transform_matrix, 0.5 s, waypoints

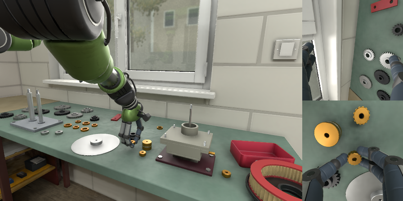R 379 -136 29, 0 0 -100, -98 19 0, 15, tips 0 -16 145, 12 16 146, -12 17 146. L 563 261 288, 69 1 -72, -72 1 -69, 126, tips 0 75 145, 12 -74 147, -12 -74 147. Base. Camera -121 -441 315, 89 41 -21, 42 -91 2
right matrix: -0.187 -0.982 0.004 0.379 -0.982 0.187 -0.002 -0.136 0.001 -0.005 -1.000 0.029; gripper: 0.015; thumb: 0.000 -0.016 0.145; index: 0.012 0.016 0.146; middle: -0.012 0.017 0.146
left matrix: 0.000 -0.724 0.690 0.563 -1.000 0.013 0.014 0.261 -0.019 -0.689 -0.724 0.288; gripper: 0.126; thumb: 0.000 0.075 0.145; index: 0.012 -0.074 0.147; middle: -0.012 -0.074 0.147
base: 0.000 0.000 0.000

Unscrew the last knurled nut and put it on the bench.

right matrix: -0.187 -0.982 0.004 0.378 -0.982 0.187 0.002 -0.135 -0.003 -0.004 -1.000 0.016; gripper: 0.000; thumb: 0.000 -0.009 0.143; index: 0.012 0.010 0.144; middle: -0.012 0.009 0.143
left matrix: 0.000 -0.724 0.690 0.563 -1.000 0.013 0.014 0.260 -0.019 -0.690 -0.724 0.288
